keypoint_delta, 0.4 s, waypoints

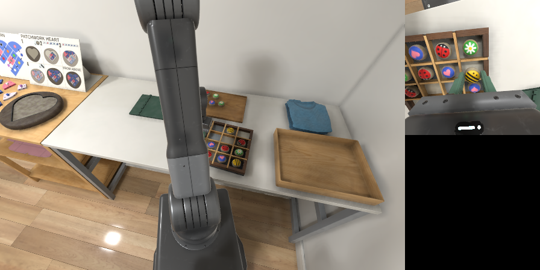R -19 631 513, 0 100 0, -95 0 32, 38. Base. Camera 1512, 0 77 64, 100 0 0

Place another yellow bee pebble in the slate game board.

R499505499494500500503499497 B500500500
